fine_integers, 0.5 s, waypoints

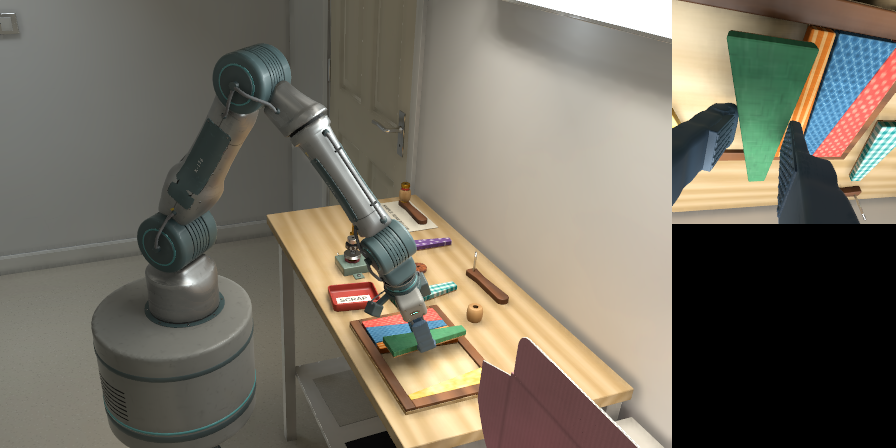R 297 -443 68, 44 1 -90, 48 84 24, 40. Base. Camera -595 -1108 844, 63 64 -45, 72 -70 1
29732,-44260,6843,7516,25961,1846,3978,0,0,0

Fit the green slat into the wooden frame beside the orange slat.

29663,-44303,6258,7529,25988,1860,3043,-9,-18,-2
